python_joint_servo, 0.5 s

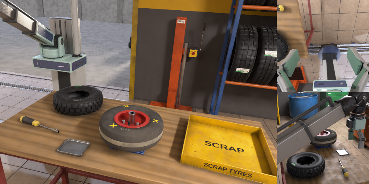R joints -8 115 177 150 0 -115 8, 755 95 366, 0 0 -100, 0 -100 0, 96. Torso joints 566. Base. Camera 1614 1081 586, -90 -19 -39, -23 97 5
arm.servo_j([-0.134, 2.015, 0.177, 0.150, 0.000, -2.010, 0.134])
arm.gripper.move(0.096)
torso.move(0.566)
base.move(0.000, 0.000, 0.000)

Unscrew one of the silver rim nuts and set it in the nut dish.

arm.servo_j([-0.136, 2.015, 0.177, 0.151, -0.001, -2.011, 0.136])
base.move(0.000, 0.043, 0.000)
